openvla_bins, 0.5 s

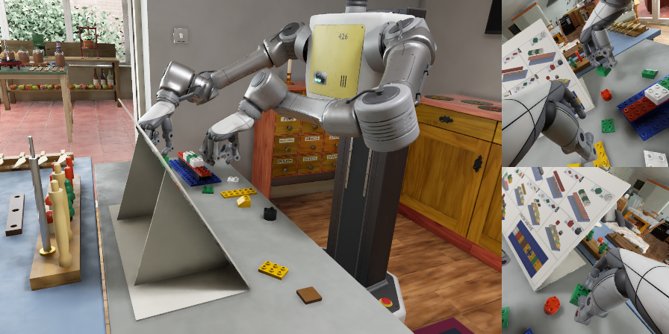R -247 -30 1014, 7 97 24, -61 23 -76, 6, tips 17 34 122, 19 65 124, 7 48 69, -11 46 61. L -81 -10 991, -10 90 41, 88 -11 45, 16, tips 16 -28 123, 17 -74 124, 6 -47 80, -11 -43 71. Base. Camera 414, 5 -94 -33

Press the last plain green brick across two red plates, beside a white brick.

194 119 173 126 192 151 0 128 129 128 128 127 128 128 128 128 128 129 127 178 151 47 121 137 128 38 128 128 128 128 128 128 128 128 128 128 128 128 128 128 128
